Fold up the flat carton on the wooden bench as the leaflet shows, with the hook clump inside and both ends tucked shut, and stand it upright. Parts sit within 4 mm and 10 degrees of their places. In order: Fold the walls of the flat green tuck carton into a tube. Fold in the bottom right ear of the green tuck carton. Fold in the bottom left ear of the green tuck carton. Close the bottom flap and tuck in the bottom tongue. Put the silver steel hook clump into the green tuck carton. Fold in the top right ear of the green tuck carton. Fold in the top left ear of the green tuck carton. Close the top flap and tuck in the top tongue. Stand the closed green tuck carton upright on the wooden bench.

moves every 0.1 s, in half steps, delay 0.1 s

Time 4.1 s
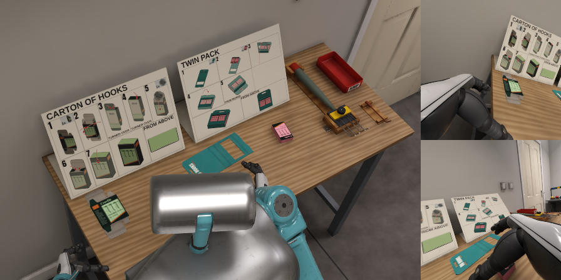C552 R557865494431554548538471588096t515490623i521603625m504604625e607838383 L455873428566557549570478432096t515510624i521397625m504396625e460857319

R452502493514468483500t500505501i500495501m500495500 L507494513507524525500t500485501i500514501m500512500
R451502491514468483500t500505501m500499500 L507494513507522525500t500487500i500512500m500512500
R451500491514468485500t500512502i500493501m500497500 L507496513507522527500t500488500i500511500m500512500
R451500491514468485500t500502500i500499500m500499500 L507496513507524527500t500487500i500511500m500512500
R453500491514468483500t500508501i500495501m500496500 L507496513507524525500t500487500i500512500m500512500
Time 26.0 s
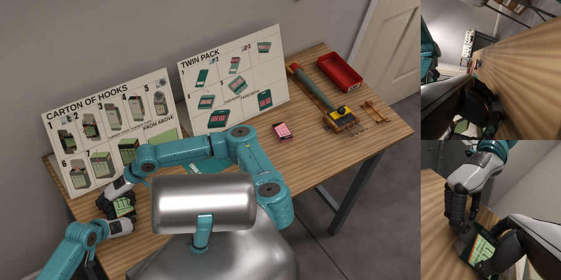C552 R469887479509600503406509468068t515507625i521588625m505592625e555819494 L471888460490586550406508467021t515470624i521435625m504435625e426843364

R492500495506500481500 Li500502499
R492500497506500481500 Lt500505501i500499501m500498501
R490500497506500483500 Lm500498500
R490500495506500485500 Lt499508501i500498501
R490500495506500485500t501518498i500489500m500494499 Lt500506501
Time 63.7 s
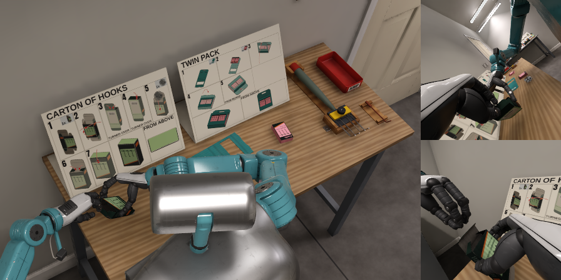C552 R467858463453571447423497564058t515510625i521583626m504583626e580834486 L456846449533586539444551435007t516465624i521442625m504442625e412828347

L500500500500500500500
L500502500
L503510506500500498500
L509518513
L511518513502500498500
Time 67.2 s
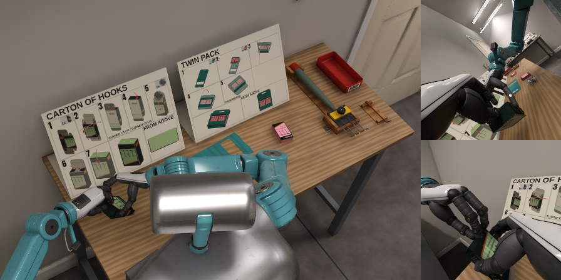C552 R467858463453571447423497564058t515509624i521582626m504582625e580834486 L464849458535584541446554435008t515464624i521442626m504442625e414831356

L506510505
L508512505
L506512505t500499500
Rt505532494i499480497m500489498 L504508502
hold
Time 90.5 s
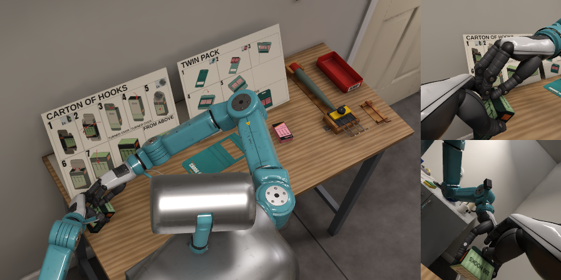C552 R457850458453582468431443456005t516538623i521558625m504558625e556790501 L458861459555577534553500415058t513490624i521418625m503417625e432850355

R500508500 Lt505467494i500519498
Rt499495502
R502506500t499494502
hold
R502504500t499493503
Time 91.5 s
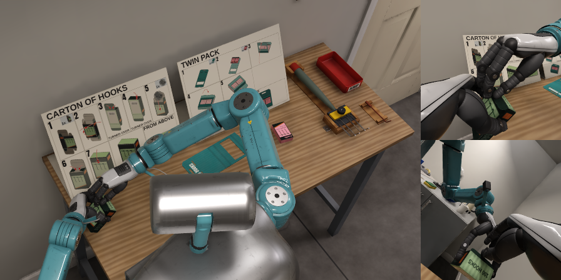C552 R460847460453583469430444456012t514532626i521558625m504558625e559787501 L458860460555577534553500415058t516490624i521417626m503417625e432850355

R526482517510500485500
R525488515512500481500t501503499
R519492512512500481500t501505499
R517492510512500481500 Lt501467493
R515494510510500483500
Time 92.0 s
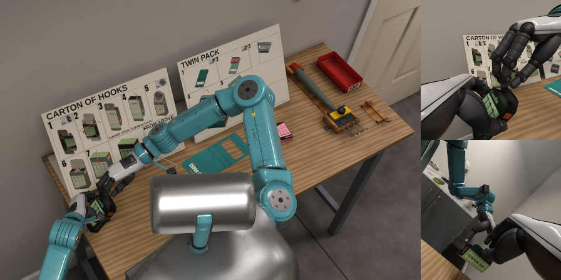C552 R466844464466591477423459451009t515534625i521558625m504558625e557770499 L458861460555577534553500415058t516490624i521417626m503417625e432850355

R509496507507500489500
hold
hold
hold
R502508502498498502500
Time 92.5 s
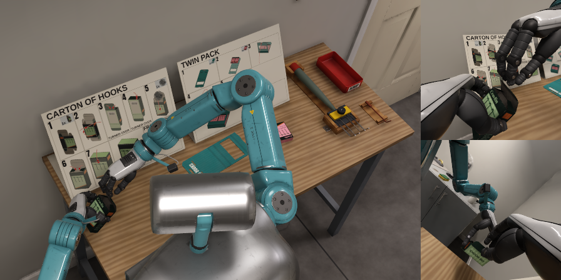C552 R468844465471594480421465450008t515535625i521558625m504558625e556765497 L458861460555577534553500415058t516490624i521417626m503417625e432850355

R505516507496498504500
R505516507
R502512502
R498512498
R498512498500500502500
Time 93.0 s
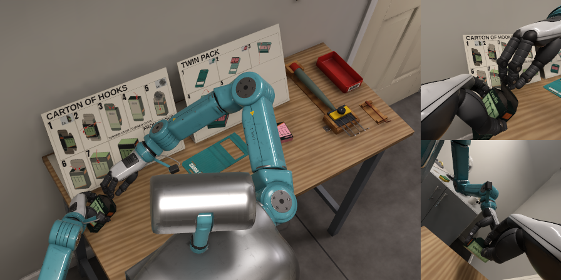C552 R468847465469593478422463450008t515535625i521558625m504558625e557769498 L458861459555577534553500415058t516490624i521417626m503417625e432850355

R498512498
R498512498498500504500 Lt500468494
R492512495
R490514495
R490510495
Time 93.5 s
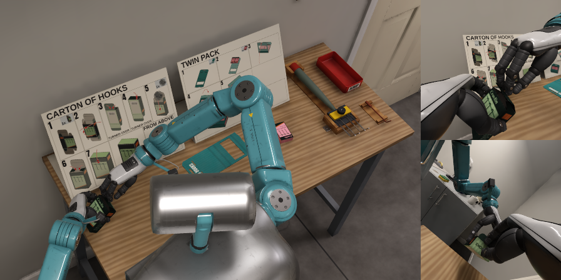C552 R467850464467592477423460450008t515535625i521558625m504558625e556774499 L458861460554577534553500415058t514490624i521417626m503417625e432850355

R492508495
hold
R498502498
hold
hold
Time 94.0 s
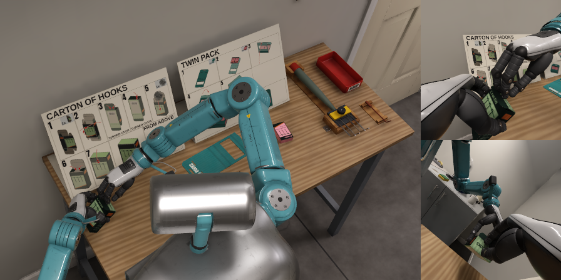C552 R466851464467592477423460451008t515535625i521558625m504558625e555775499 L458861460555577534553500415058t514490624i521417626m503417625e432850355

hold
R506488503
R512478505502502500500i501500500
R513474505
R512476505502502498500i500501500
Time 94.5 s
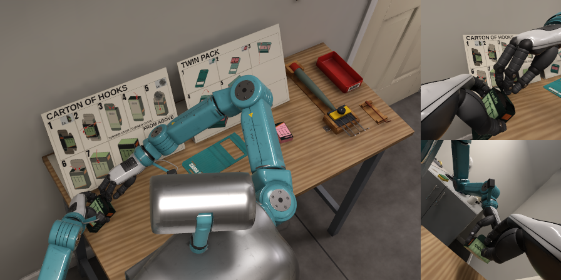C552 R468848464467592478422461451008t515535625i522558625m504558625e558772499 L458861459555577534553500415058t514490624i521417626m503417625e432850355

R504476504i499500500 Lt503468494
R500480500
R500488498
hold
hold
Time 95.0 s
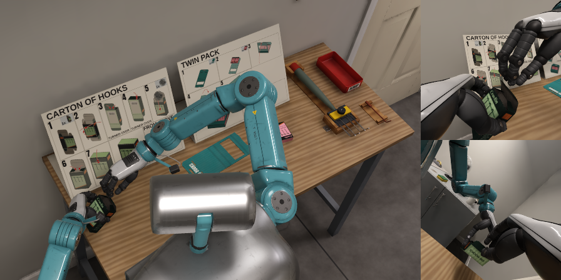C552 R468844465468592479422462451008t515535625i521558625m504558625e559768498 L458861459555577534553500415058t515490624i521417626m503417625e432850355

hold
R498508500
R496514500500498498500
R498516500
R500512500
R500510500
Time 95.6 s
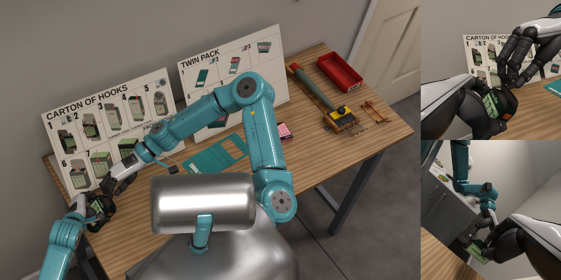C552 R468846465469593479422462450008t515535625i521558625m504558625e557769498 L458861459555577534553500415058t515490624i521417626m503417625e432850355

R500512500
R500514500500502502500i501500500
R498514500498502504500
R496514498
R492512495
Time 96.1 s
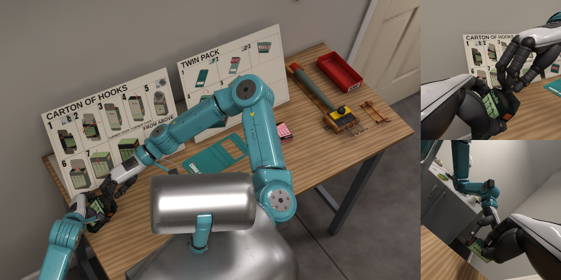C552 R467849465467592478422460451008t515535625i522559626m504558625e557774500 L458861460554577534553500415058t515490624i521417626m503417625e432850355

R490510495
R492508495
hold
R498502498
hold
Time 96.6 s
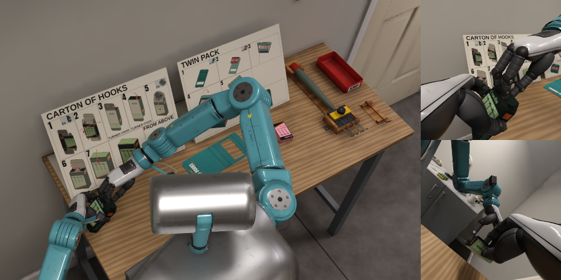C552 R466851464467592478422460451008t515535625i522559626m504558625e556776500 L458861460554577534553500415058t515490624i521417626m503417625e432850355

hold
hold
R500502500500498500500
R498502500
R496504498498500504500
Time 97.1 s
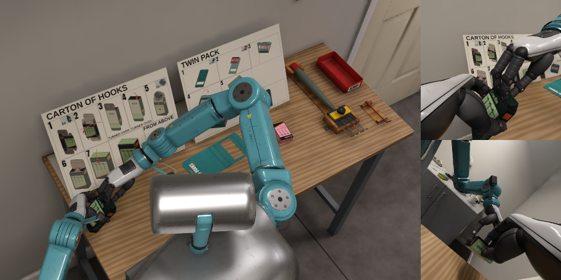C552 R466852463467592478422460451008t515535625i522559626m504558625e555776500 L458861460554577534553500415058t515490624i521417626m503417625e432850355

R498506498493500509500
R500508500488500519500
R502508502483500524500i499500500
R504508502483500526500t500501499
R502506502485500525500m501500499
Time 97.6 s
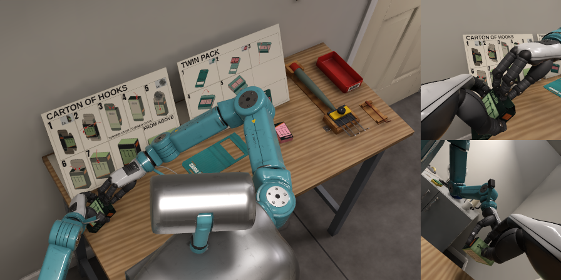C552 R465853463453582468431443456009t515535625i521559626m504559626e563791502 L458861460554577534553500415058t515490624i521417626m503417625e432850355

R500504500488502519500i500499499m501499499
R498500500493502513500
R498490498500500498500
R496482498510500485500t500503499i500497499m499499499
R490478495512500479500t500508498i500495499m499498499
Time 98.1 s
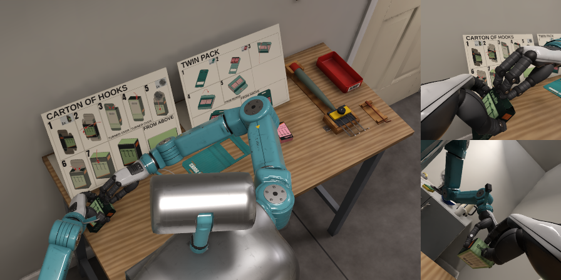C552 R465851463449579466433439458008t515535624i521558625m505558625e565793502 L458860460555577534553500415058t515490624i521417626m503417625e432850355

R490480495512500481500t501512496i500492498m500497499
R490492495507500489500t501511496i500493498m500497499
R492504495t500494502i500504501m500501501
R492510495
R494510495
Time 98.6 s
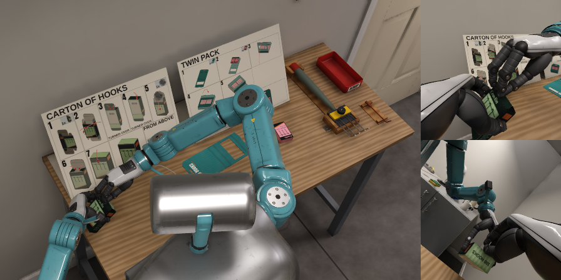C552 R463850462457585471428448455001t516541623i521556625m504557625e559786501 L458861459554577534553500415058t515490624i521417626m503417625e432850355

R494512497t499493502i500502501
R494512497t499492502
Rt499491502
R500508500t499490503
Rt499490503
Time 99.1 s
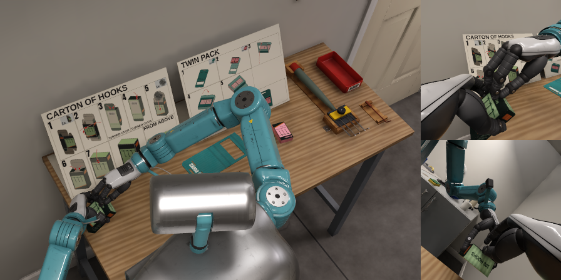C552 R461851461456585471428448455004t516540623i521558626m504558625e558787501 L458861460554577534553500415058t514490624i521417626m503417625e432850355

Rt498489503
Rt498489503
R504504502t498488502 L498496500502500496500
R517494510t498488502 L500504496509498487500e503502476
R532484518t498488502 L501512492516494478500t505468494
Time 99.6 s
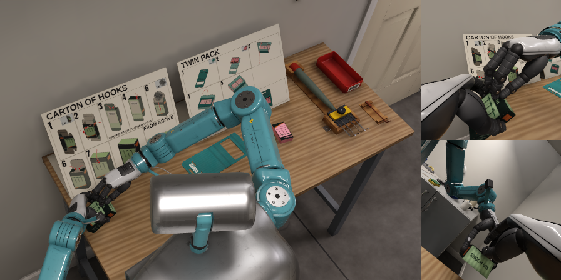C552 R463850462457585471428448455009t515534625i521558626m504558625e560786501 L459861460557574536553501415058t514490624i521417626m503417625e433851353

R542478521t499492501 L501518488521492474500
R544476519t501504499 L501524490521492474500
R546482519t501508499 L503524492521492472500
R548486519 L503522492521492472500
R550488517 L503522490521494472500
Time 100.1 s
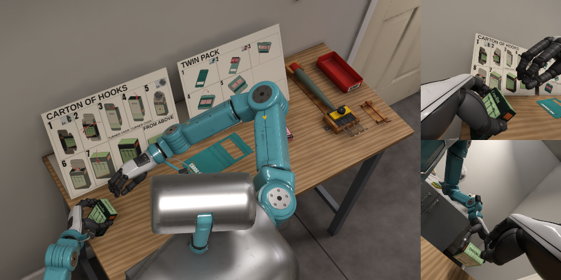C552 R475845467456585471428448455010t515533625i521558626m504558625e572780501 L460865458569549553560503420058t516490624i521417626m503417625e439854341

R551486516 L505522490521494474500
R549488515e551486493 L505522492521492474500
R547488515e549494491 L507520495523492472500e497496492
R529494511e531498493 L504520496521492472500e430454513
R510498503500498498500e508498497 L500522496519490474500t501467494e408438532
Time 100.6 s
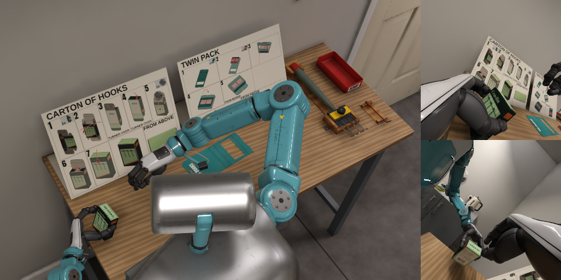C552 R487842471456585471428447455008t515535625i521558626m504558625e584777499 L462870457574519565566502425058t516490624i521417626m503417625e434851338

L495522489521492474500
L503520490521494474500
L507510495514498483500
hold
L500500500500500498500
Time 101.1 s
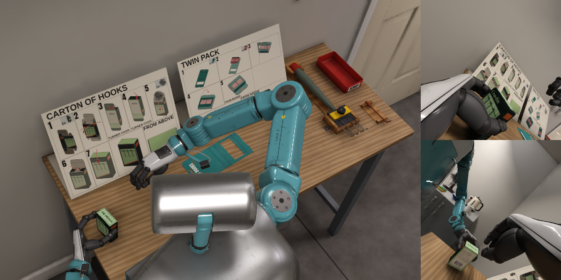C552 R487842471457585471428448454008t515535625i521558626m504558625e584777499 L462873455572498569569501428058t515490624i521417626m503417625e427846344

L500500500
hold
L500506502502500500500
L500514500506502501500
L500516500
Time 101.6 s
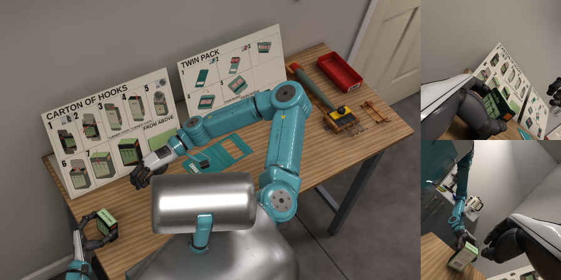C552 R487842471457586471428448454008t515535625i521558626m504558625e584777499 L461874455572496569569502428058t515490624i521417626m503417625e427846345

L500512500
L500506500
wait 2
Lt501482498i500511499m501507499
Lt500498500i500501500m500501500
Lt500501500i500499500m500499500
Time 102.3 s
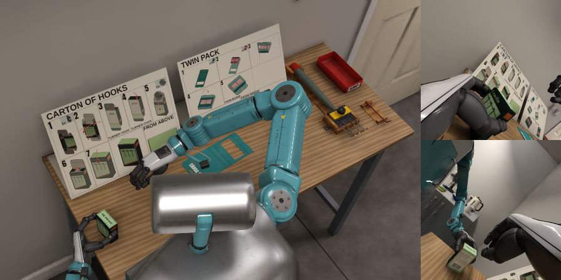C552 R487842471457586471428448454008t515535625i521558626m504558625e584777499 L461876455573496569569503427059t516491624i522417626m504417625e427846346

Lt500501500i500498500m499498500
Lt499501500i500498500m500498500
Lt499502500i500498500m500498500
Lt499508500i499493500m500493500
Lt500511500i499488500m500488500
Lt500511500i500488500m500488500
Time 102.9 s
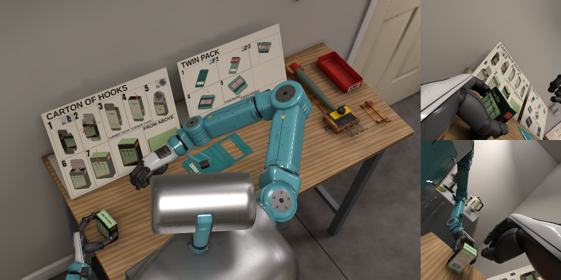C552 R487842471457585471428448454008t515535625i521558626m504558625e584777499 L462876455573496569569503427076t515499625i521408626m504408625e427846346

Lt500506500i500494500m500493500
hold
hold
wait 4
L495500493
L482500482
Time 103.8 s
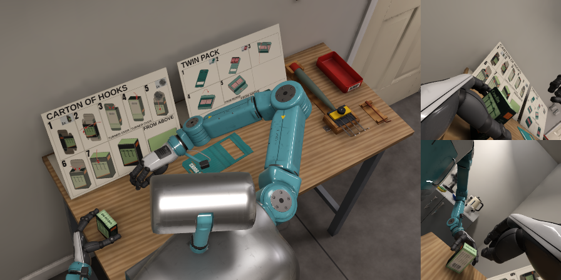C552 R487842471457585471428448454008t515535625i521558626m504558625e584777499 L461876455573496569569503427089t515505625i521401626m504402625e427846345

L469494471
L463484466
L460470461
L458456459
L463456466
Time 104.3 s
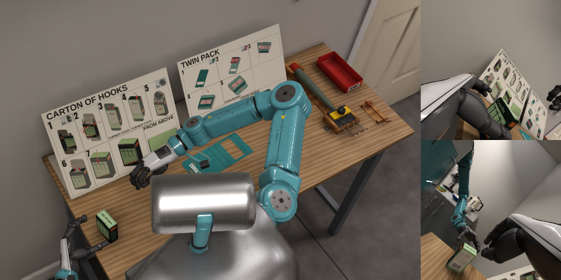C552 R487842471457585471428448454008t515535625i521558626m504558625e584777499 L451870446573496569569503428089t515505625i521401626m504402625e420838336

L482474482
hold
hold
hold
R500500500
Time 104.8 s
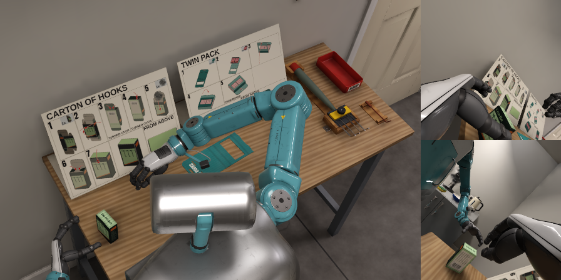C552 R487842471457585471428448454008t515535625i521558626m504558625e584777499 L449867443573496569569503427089t515505625i521401626m504402625e419835334

hold
hold
hold
hold
hold
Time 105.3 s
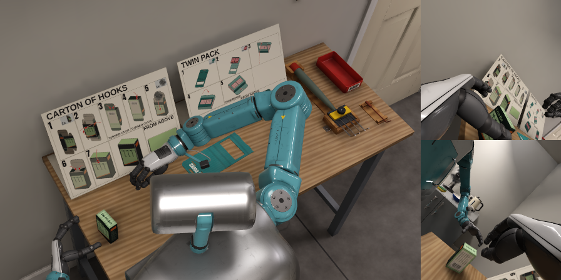C552 R487842471457586471428448454008t515535625i521558626m504558625e584777499 L449867443573496569569503427089t515505625i521401626m504402625e419835334

done
